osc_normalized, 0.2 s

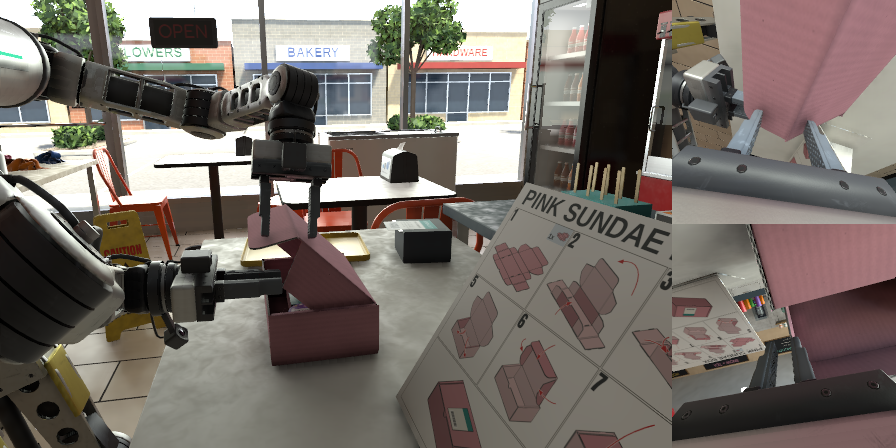R 419 -109 127, 100 -3 -3, 3 100 3, 19. L 449 -60 186, -11 -37 -92, 99 -2 -11, 55. Base. Camera 385 -688 357, 20 95 -25, 98 -21 -2

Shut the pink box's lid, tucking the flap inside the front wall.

[0.060, -0.184, 0.026, -0.004, 0.247, -0.004, 0.80, 0.000, 0.000, 0.000, 0.000, 0.000, 0.000, 0.00, 0.000, 0.000, 0.000]
